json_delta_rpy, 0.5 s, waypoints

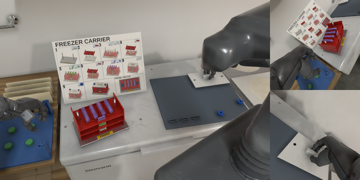R 482 -571 41, 2 -2 -100, 93 -38 3, 17, tips 15 32 125, 24 63 125, 7 64 125, -10 40 66, -22 40 59. L 514 281 193, 0 0 -100, -68 73 0, 31, tips 15 -24 124, 23 -70 125, 6 -70 125, -10 -40 66, -21 -39 60. Base. Camera -43 246 782, 61 -39 -69, -54 -84 0

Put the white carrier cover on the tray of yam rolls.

{"right": {"grip": 0.00, "thumb": {"thumb_x": 0.9, "thumb_y": 18.1, "thumb_z": -5.5}, "index": {"index_x": -1.6, "index_y": -8.6, "index_z": -1.4}, "middle": {"middle_x": -0.9, "middle_y": -8.4, "middle_z": -2.4}, "ring": {"ring_x": 0.0, "ring_y": 0.0, "ring_z": -3.0}, "little": {"little_x": 1.0, "little_y": 0.0, "little_z": -2.0}}, "left": {"position": {"x": 0.0, "y": 0.1, "z": 0.0}, "rotation": {"roll": -0.1, "pitch": 0.0, "yaw": 0.0}, "grip": 0.33, "thumb": {"thumb_x": 0.1, "thumb_y": 0.3, "thumb_z": 0.1}, "index": {"index_x": 0.0, "index_y": -0.2, "index_z": 0.0}, "middle": {"middle_x": 0.0, "middle_y": -0.1, "middle_z": 0.0}, "ring": {"ring_x": 0.0, "ring_y": 0.0, "ring_z": -0.8}, "little": {"little_x": 0.2, "little_y": 0.0, "little_z": 0.1}}, "base": {"forward": -0.1, "left": 0.2, "turn_left": 0.0}}
